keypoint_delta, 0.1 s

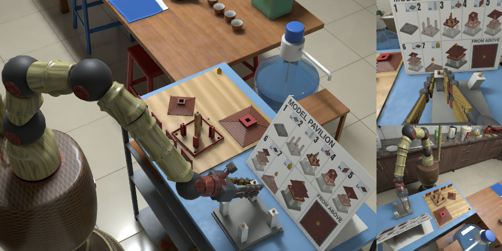R 192 1407 1036, 72 57 40, 48 1 -88, 21. Camera 1507, -1 73 68, 100 1 0

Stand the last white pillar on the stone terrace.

R500505500504500492497500506
